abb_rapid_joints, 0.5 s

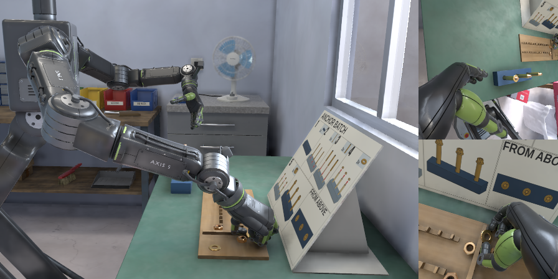R joints 25 65 -40 68 94 -35 8, 500 -490 9, 5 42 -91, 94 -32 -10, 13, tips 17 26 107, 17 65 108, 6 43 74, -10 40 66, -22 39 60. L joints 55 47 -50 77 110 -85 38, 466 182 189, -65 -67 -36, -68 31 66, 96, tips 15 12 123, 21 -106 124, 4 -106 125, -13 -107 122, -28 -104 102. Torso joints 440. Base. Camera 186 -1312 441, 24 94 -23, 97 -24 2
T_ROB_R: MoveAbsJ [24.9,65.4,-39.7,67.5,94.4,-35.4,8.3], vmax, fine, tool0;
T_ROB_R: g_MoveTo 13.2;
T_ROB_R: Set_thumb [17.2,26.0,106.7];
T_ROB_R: Set_index [17.4,65.0,108.1];
T_ROB_R: Set_middle [5.9,43.4,74.0];
T_ROB_R: Set_ring [-9.9,40.1,66.1];
T_ROB_R: Set_little [-21.7,39.3,59.9];
T_ROB_L: MoveAbsJ [55.0,46.9,-50.4,76.8,110.2,-85.5,37.9], vmax, fine, tool0;
T_ROB_L: g_MoveTo 96.0;
T_ROB_L: Set_thumb [15.1,12.0,123.1];
T_ROB_L: Set_index [21.1,-105.7,124.2];
T_ROB_L: Set_middle [4.0,-106.2,125.3];
T_ROB_L: Set_ring [-12.5,-106.9,121.6];
T_ROB_L: Set_little [-28.1,-104.4,102.2];
Set_torso [439.7];
Set_base [0.0,0.0,0.0];

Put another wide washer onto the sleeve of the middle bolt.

T_ROB_R: MoveAbsJ [24.9,65.3,-39.7,67.5,94.4,-35.5,8.3], vmax, fine, tool0;
T_ROB_R: g_MoveTo 0.0;
T_ROB_R: Set_thumb [17.4,30.8,104.4];
T_ROB_R: Set_index [18.8,58.6,105.9];
T_ROB_R: Set_middle [5.9,43.4,70.9];
T_ROB_R: Set_ring [-9.9,40.1,63.1];
T_ROB_R: Set_little [-20.7,39.3,56.9];
T_ROB_L: Set_thumb [15.0,11.9,123.1];
T_ROB_L: Set_index [21.1,-105.6,124.2];
T_ROB_L: Set_middle [3.9,-106.2,125.3];
Set_base [0.1,0.0,0.0];
